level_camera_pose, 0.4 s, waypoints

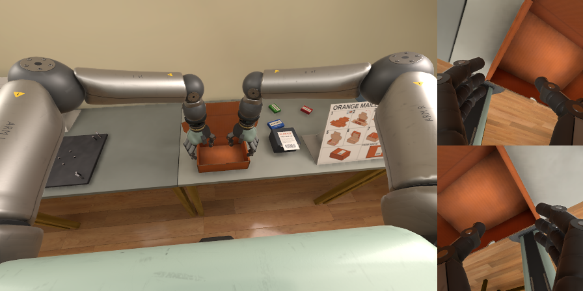R 99 583 407, -2 100 1, 93 2 -37, 69, tips 0 -44 145, 23 43 147, 0 43 147, -23 43 146. L -74 580 394, 2 100 1, 86 -2 51, 70, tips 0 44 145, 23 -42 147, 0 -43 147, -23 -43 147. Base. Head -5 54. Camera 714, 0 82 58, 100 0 0
R525646352498600501593502463069t500500500i500500500m500500500r500500500 L481645349502600501586498551070t500500500i500500500m500500500r500500500 B500500500 E500500

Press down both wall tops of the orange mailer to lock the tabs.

R525646351498600501593502463069 L487653352502600501585498553070
